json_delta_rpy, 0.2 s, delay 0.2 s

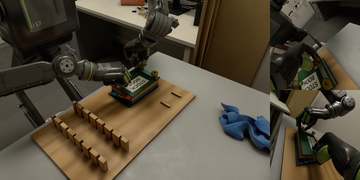R 461 37 861, 22 38 -90, 45 78 44, 0, tips 21 44 80, 17 50 125, 6 44 74, -10 40 67, -23 39 60. L 425 159 874, 0 -1 -100, 99 -13 0, 18, tips 14 -27 124, 24 -59 125, 6 -61 125, -10 -43 56, -22 -42 51. Base. Camera 870 -370 1314, -51 58 -64, 75 66 -1

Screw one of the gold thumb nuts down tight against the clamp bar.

{"left": {"position": {"x": 0.3, "y": -0.5, "z": 1.0}, "rotation": {"roll": 0.0, "pitch": 0.0, "yaw": 9.7}, "grip": 0.40, "thumb": {"thumb_x": 0.6, "thumb_y": 6.1, "thumb_z": 0.2}, "index": {"index_x": 0.4, "index_y": -10.7, "index_z": 0.1}, "middle": {"middle_x": -0.2, "middle_y": -10.3, "middle_z": -0.1}, "ring": {"ring_x": 0.1, "ring_y": 2.2, "ring_z": 2.5}, "little": {"little_x": -0.4, "little_y": 1.5, "little_z": 2.6}}}
